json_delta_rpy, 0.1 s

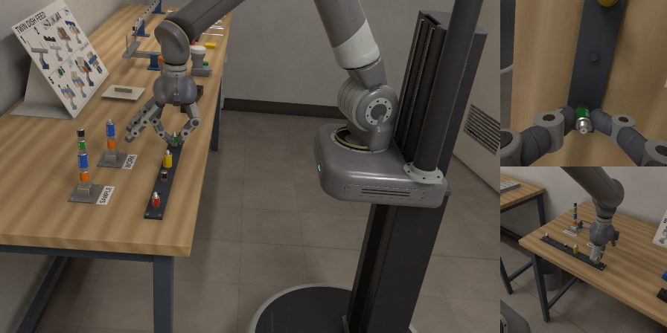R 543 -65 927, 0 0 -100, 99 14 0, 11, tips 0 -18 175, 30 116 164, 0 15 177, -30 118 163. Base. Camera 367 1215 1541, -2 -88 -48, -100 -1 8

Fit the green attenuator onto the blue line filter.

{"arm": {"position": {"x": 0.0, "y": 0.2, "z": 12.9}, "rotation": {"roll": 0.1, "pitch": 0.0, "yaw": 10.5}, "grip": 0.00, "index": {"index_x": 0.0, "index_y": -1.8, "index_z": 1.3}, "ring": {"ring_x": 0.0, "ring_y": -1.8, "ring_z": 1.4}}}
